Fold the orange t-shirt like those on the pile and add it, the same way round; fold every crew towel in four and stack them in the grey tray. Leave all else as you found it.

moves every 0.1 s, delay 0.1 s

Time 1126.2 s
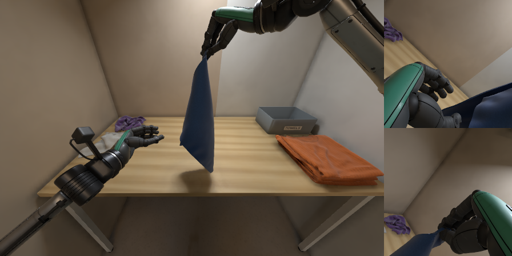C531 R511502355453576544445436553000t516542623i522551626m505547625r487547622l472549609e601533282 L472560337584511554554500416034t515478624i521428625m504428626r487428621l472426609e391588234 E500524

hold
hold
hold
hold
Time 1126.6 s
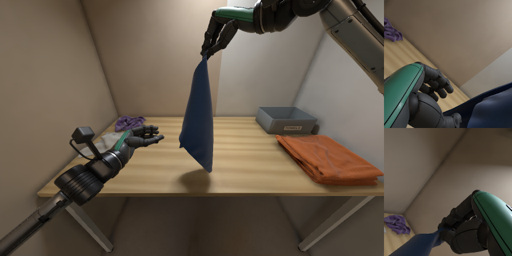C531 R511502355453576544445436553000t516542623i522551626m505547625r487547622l472549609e601533282 L472560337584511554554500416034t515478624i521428625m504428626r487428621l472426609e391588234 E500524

hold
hold
hold
hold
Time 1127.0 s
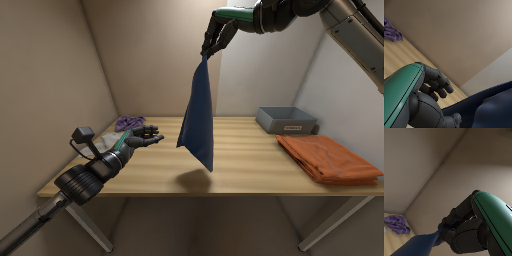C531 R511502355453576544445436553000t516542623i522551626m505547625r487547622l472549609e601533282 L472560337584511554554500416034t515478624i521428625m504428626r487428621l472426609e391588234 E500524

hold
hold
hold
hold
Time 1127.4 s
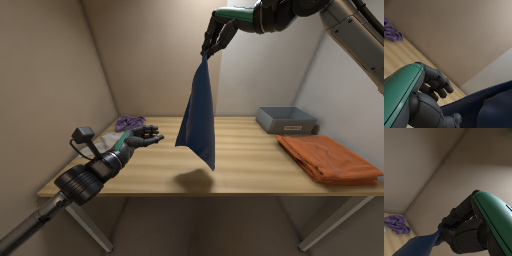C531 R511502355453576544445436553000t516542623i522551626m505547625r487547622l472549609e601533282 L472560337584511554554500416034t515478624i521428625m504428626r487428621l472426609e391588234 E500524

hold
hold
hold
hold
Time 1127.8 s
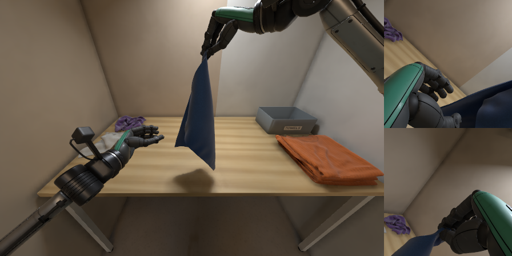C531 R511502355453576544445436553000t516542623i522551626m505547625r487547622l472549609e601533282 L472560337584511554554500416034t515478624i521428625m504428626r487428621l472426609e391588234 E500524

hold
hold
hold
hold
